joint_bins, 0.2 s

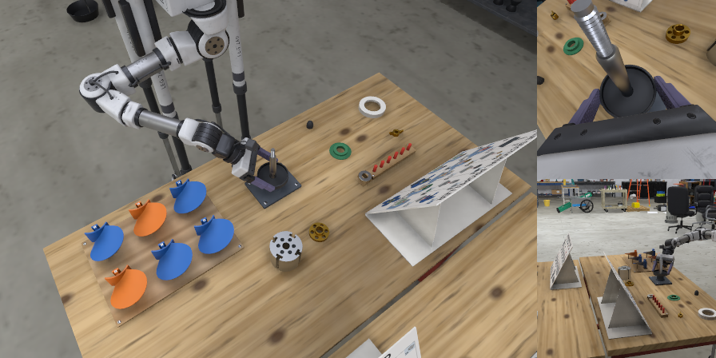R joints 98 82 -99 132 -85 41 -23, 650 -50 65, 50 59 -64, 76 -65 0, 92. Torso joints 638. Base. Camera 1177 -411 952, -48 32 -82, 57 82 -1

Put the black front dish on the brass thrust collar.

129 127 128 128 129 128 127 241 128 128 128 128
